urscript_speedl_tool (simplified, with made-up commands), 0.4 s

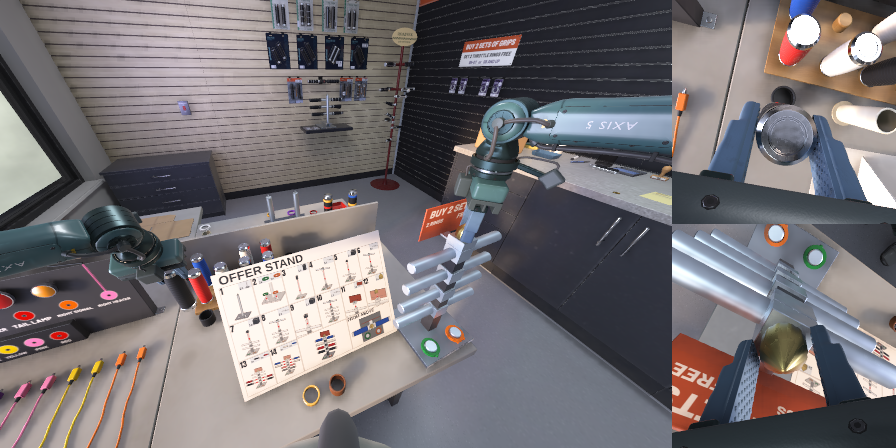R 271 269 378, 0 100 0, -39 -1 -92, 39. L -387 398 371, -15 91 38, 92 0 38, 36. Base. Head 1 34. Camera 624, 0 56 83, 100 0 0

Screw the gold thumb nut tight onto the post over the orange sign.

right: speedl(in_tool([0.003, 0.008, -0.128, 0.01, 0.03, -0.13]), a=5)
right: rq_move(163)
left: speedl(in_tool([0.000, 0.000, 0.000, 0.00, 0.00, 0.00]), a=5)
left: rq_move(254)
set_base([0.000, 0.000, 0.000])
set_head([0.00, 0.00])
